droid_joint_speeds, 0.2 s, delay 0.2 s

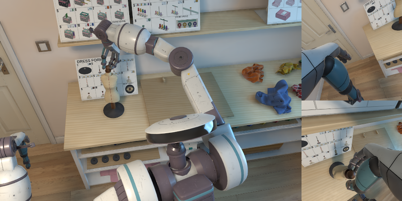R joints 145 3 -110 50 112 -96 108, 874 83 1201, -20 41 -89, 37 -81 -45, 34, tips 20 30 153, 34 85 155, 9 84 155. L joints 28 60 46 120 71 -103 7, 503 597 1107, 0 0 -100, -100 0 0, 119, tips 22 14 152, 30 -130 154, 6 -130 154. Torso joints 410. Base. Camera -305 301 2150, 63 -27 -73, -38 -92 1

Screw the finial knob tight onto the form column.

[-0.13, -0.03, 0.23, -0.18, -0.13, 0.20, -1.97, 0.70, 0.000, 0.000, 0.000, -0.005, -0.001, -0.005, 0.002, -0.005, 0.003, 0.00, 0.00, 0.00, 0.00, 0.00, 0.00, 0.00, 0.00, 0.000, 0.000, 0.000, 0.000, 0.000, 0.000, 0.000, 0.000, 0.000, 0.000, 0.000, 0.000, 0.00]
